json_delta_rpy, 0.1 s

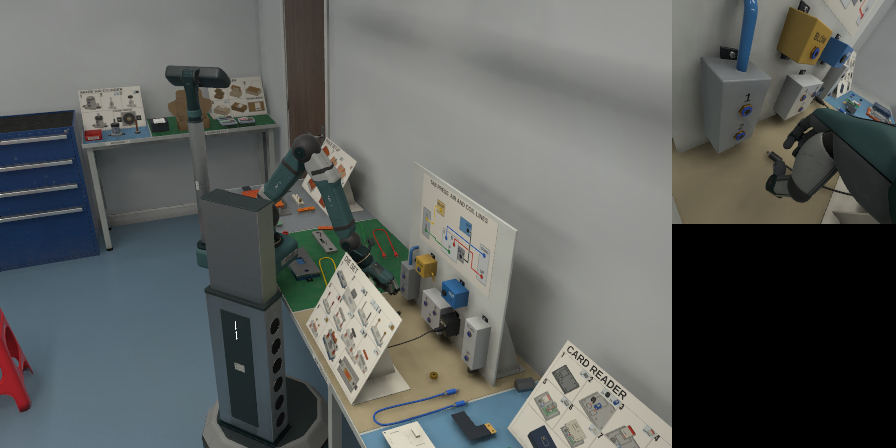R 113 -487 930, 28 -12 -95, -32 -95 3, 13, tips 17 27 106, 18 67 108, 6 44 74. Base. Camera -1528 -1147 2063, 79 42 -44, 47 -88 0

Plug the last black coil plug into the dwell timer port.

{"arm": {"position": {"x": -7.7, "y": -4.2, "z": -7.6}, "rotation": {"roll": -0.7, "pitch": -3.3, "yaw": -4.2}, "grip": 0.14}}
